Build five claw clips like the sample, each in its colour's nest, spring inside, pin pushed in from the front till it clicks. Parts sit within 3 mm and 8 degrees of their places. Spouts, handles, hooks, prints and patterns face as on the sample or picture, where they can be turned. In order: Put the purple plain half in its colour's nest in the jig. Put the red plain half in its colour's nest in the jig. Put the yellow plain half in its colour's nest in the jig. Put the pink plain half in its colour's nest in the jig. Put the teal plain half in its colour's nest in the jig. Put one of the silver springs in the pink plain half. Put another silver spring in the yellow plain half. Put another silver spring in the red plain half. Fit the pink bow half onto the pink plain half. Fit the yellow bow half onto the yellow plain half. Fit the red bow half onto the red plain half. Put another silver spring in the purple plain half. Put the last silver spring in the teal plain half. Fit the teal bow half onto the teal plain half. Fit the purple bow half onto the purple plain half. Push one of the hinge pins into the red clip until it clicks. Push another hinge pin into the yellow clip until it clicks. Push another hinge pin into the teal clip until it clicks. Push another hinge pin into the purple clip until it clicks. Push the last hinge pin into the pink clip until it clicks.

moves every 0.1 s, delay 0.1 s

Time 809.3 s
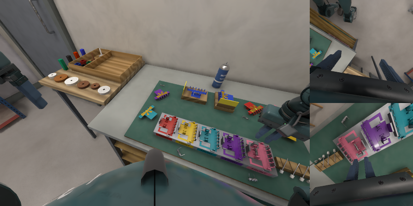C546 R599599301501600500426501568017e637542236 L416556299500600500400500499110e374509236 E500546

R514501533500543500500
R514500533501544500500
R514499533501544500500e496490524 Le500500499
R514500533501543500500
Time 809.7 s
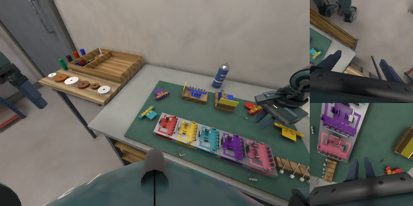C546 R606600317501600499491501600017e636538249 L416556299500600501400500499110e374509236 E500546

R514502534501543500500
R513508532500542500500
R512518529501539500500
R511527525501534500500
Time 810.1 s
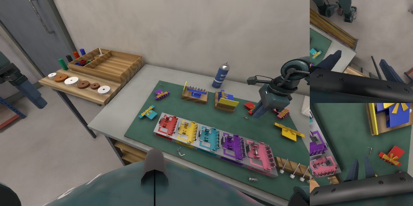C546 R611602330500600499545501589017e633535258 L416556299500600501400500499110e374508236 E500546

R508526518501524500500
R505519511501514500500
R502511505501507500500
hold
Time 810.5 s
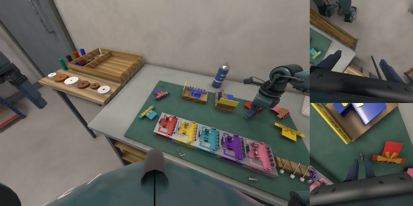C546 R614611337500600500571500571017e630537266 L416556299500600501400500499110e374508236 E500546

hold
hold
R500505499498499501497
R500510500497499503500
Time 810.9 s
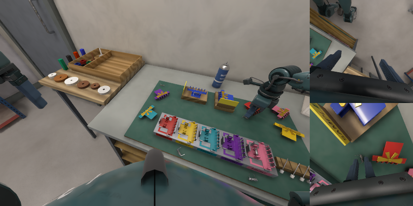C546 R613612337499600500571500570017e630537266 L416556299500600500400500499110e374508236 E500546

R500511500497500502500
R500510500e497499506
R500507499500500500500
R500504500
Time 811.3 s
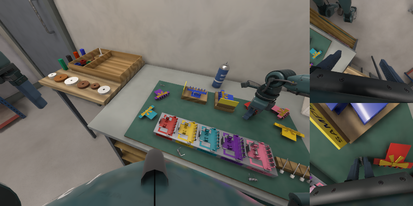C546 R613617337497600497571504570014e629538269 L416556299500600500400500499110e374508236 E500546

R500503500
R500501500500500500486
R500500500502500498500
R500500500503500497500
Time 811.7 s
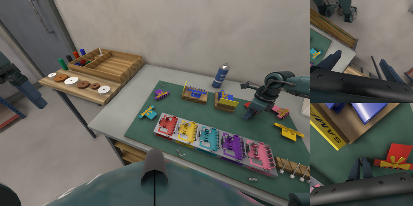C546 R614618337498600498571503570008e629538269 L416556299500600500400500499110e374509236 E500546

R499500500503500498500
hold
hold
hold
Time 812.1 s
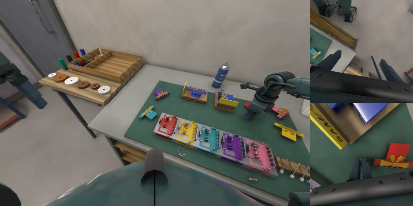C546 R613618337500600500571500570007e630538268 L416556299500600500400500499110e374509236 E500546

R499491500499501500500
R496479499499502500500
R485467497500506500500
R473462493500511500500
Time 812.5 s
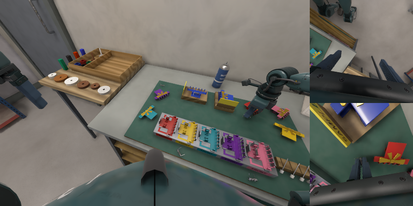C546 R610609336500600500574500567007e630536266 L416556299500600500400500499110e374508236 E500546

R459471489500517500500
R448484487500522500500
R442494486500524500500e493490513
R440498485500525501500
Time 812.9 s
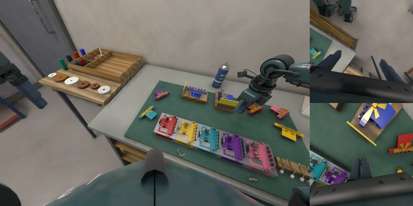C546 R589601330501600500591499542007e629532268 L416556299500600500400500499110e374508236 E500546

R440500485500526501500
R440501485499526501500
R440501485500525501500
R440500485500525501500e475491532
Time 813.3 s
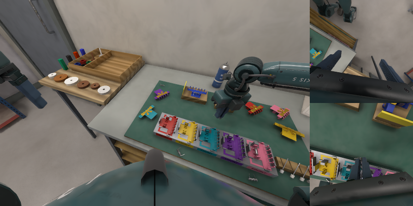C546 R567601325501600500599500510007e624530277 L416556299500600500400500499110e374508236 E500546

R441500485500525501500e469489534
R445501486500524501500
R455502488500520500500
R467504491500515500500
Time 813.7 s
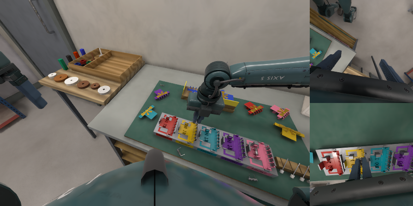C546 R542601318500600500597500475007e611526291 L416556299500600500400500499110e375508236 E500546

R481508495500509501500
R492511498500504501500
R498510500
R499507501
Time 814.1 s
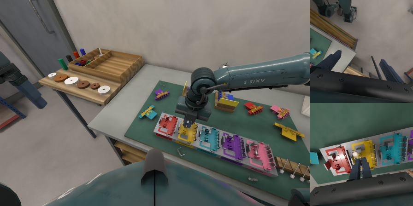C546 R535605316500600500593500464007e604527297 L416556299500600500400500499110e374508236 E500546

R500505500
R500504500
hold
R501501500
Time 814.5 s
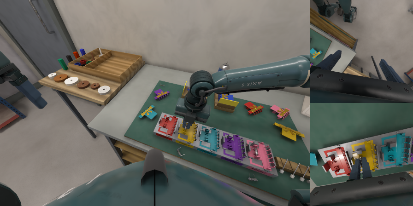C546 R535607316500600500593500464007e604528298 L416556299500600500400500499110e374508236 E500546

hold
hold
hold
R499501500499501500500
R499502500
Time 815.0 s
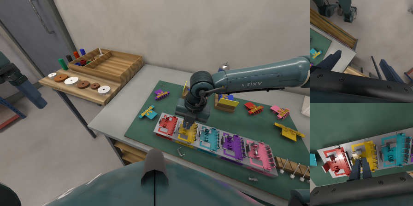C546 R535607316500600500593500464007e604529298 L416556299500600500400500499110e374508236 E500546

R500504500
R500504500
R500504500
R500503500
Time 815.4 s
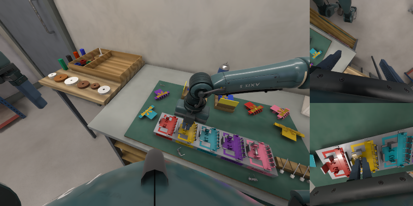C546 R535608316500600499593500464007e603529298 L416556299500600500400500499110e374508236 E500546

hold
hold
hold
R500500500500500500510
R500500500500500500507
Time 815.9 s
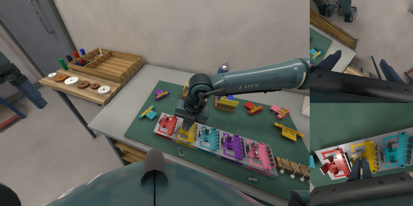C546 R535609316500600499593500464007e603530298 L416556299500600500400500499110e374508236 E500546

hold
hold
R500495500
R500487500
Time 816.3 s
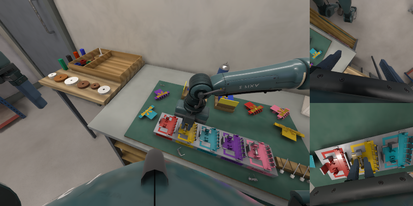C546 R535608316500600499593500464014e603529298 L416556299500600500400500499110e374508236 E500546

R499482498500498500500
R498482493500494500500e500488497
R495487485500487500503
R491495476500479500500
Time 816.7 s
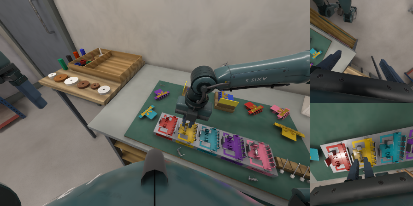C546 R534601314500600499595500470014e604526297 L416556299500600500400500499110e374508236 E500546

R488500468500471500500
R486504462500466500500
R486510464500467500500
R489520471500474500500e486508511
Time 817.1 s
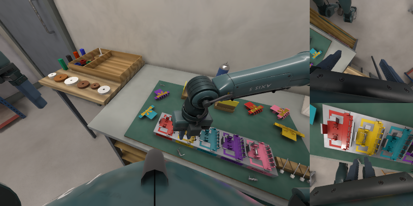C546 R529602300500600500599500514017e601525298 L416556299500600500400500499110e374508236 E500546

R493524481500483500500e487510510
R497520490500492500500e491510507
R499513496500497501500
R500506499
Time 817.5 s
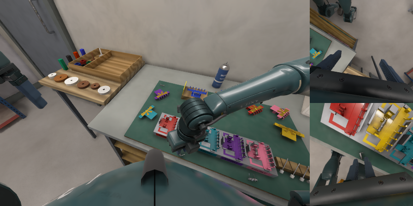C546 R526611292500600500594500535017e596530303 L416556299500600501400500499110e374509236 E500546

R500502501
hold
R500500500
hold
hold
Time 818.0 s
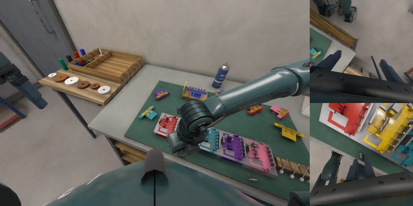C546 R526612292500600500593500536017e596531303 L416556299500600500400500499110e374509236 E500546

R500504501500500497497
R500509501501500495500
R500511500
R500510499
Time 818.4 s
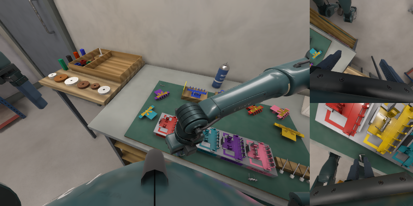C546 R526615293504600501593496536014e593531304 L416556299500600500400500499110e374509236 E500546

R500507500
R500505500
hold
R500501500500500500486
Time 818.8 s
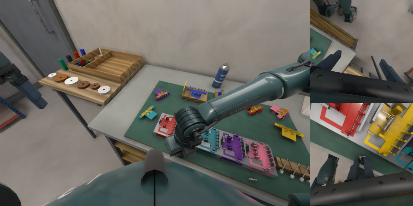C546 R526618293504600501593496535014e592534305 L416556299500600500400500499110e374509236 E500546

R500500500500500502500
R500500500499500504500
hold
hold
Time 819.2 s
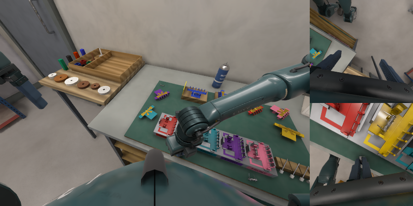C546 R526618293501600500594499535007e594534304 L416556299500600500400500499110e374509236 E500546

hold
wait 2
R500492500499499501500
R499482501499497501500
R498470505500491500500
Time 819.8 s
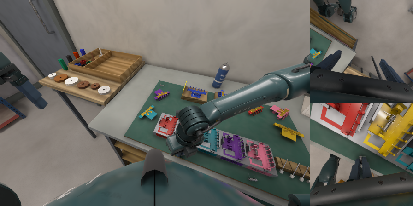C546 R526615293500600499593500537007e596532303 L416556299500600500400500499110e374509236 E500546

R497463508501483500500
R496469512500474500500e501479495
R495482515500467499500e496487499
R493492518500462499500e494497503
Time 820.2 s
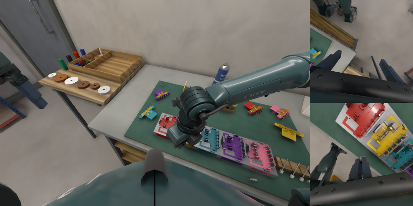C546 R525603296500600500582500558007e596525301 L416556299500600500400500499110e374509236 E500546

R493497519500460500500e495501503
R494500519500459500500e495502503
R494501518500459500500e493504504
R493500518500460500500e495503504
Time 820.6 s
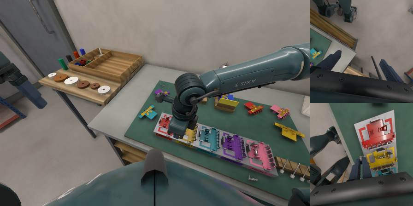C546 R522600305501600500528500596007e593525303 L416556299500600500400500499110e374508236 E500546

R493500519500460501500e493505504
R493501519501459500500e494504504
R493501519501459500500e493504504
R493500518500459500500e493504504
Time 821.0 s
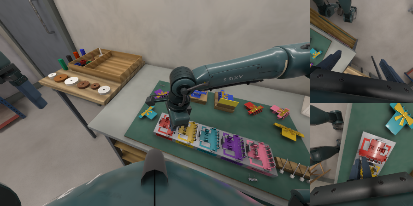C546 R519601313500600500469500595007e590527305 L416556299500600501400500499110e374509236 E500546

R494500518500459500500e492504504
R494500518500461500500
R494500517500464500500
R495502513500470500500
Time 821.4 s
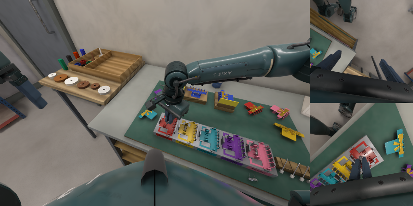C546 R516601320500600500425500566007e588528306 L416556299500600501400500499110e374508236 E500546

R497505509501478500500
R498508505501487500500
R499511502
R500510501500499500500
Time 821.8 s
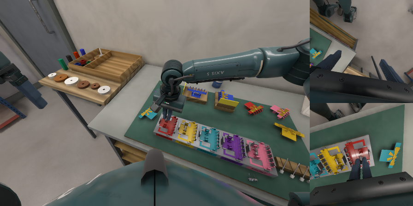C546 R515603324500600500407500537007e585530307 L416556299500600500400500499110e374508236 E500546

R500507500
R500505500
R500504500
hold
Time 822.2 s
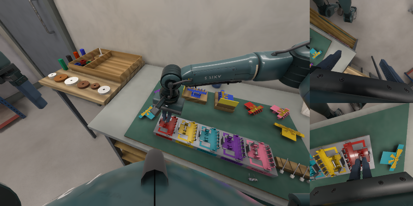C546 R515606324500600500407500536007e585532308 L416556299500600500400500499110e374508236 E500546

R500501500
hold
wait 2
R500501500
R500503500499500501500
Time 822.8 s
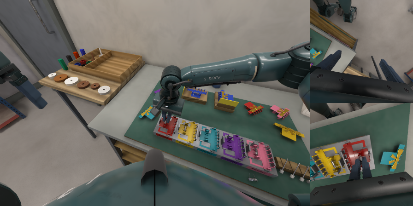C546 R515607324500600500407500536007e585533308 L416556299500600500400500499110e374508236 E500546

R500504500
R500504500
R500503500
R500503500
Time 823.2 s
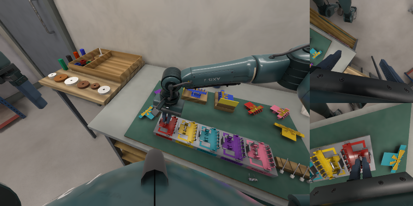C546 R515609324499600500407499536007e585534308 L416556299500600500400500499110e374508236 E500546

hold
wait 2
R500500499
R500501499500500500510
R500501499500500500507
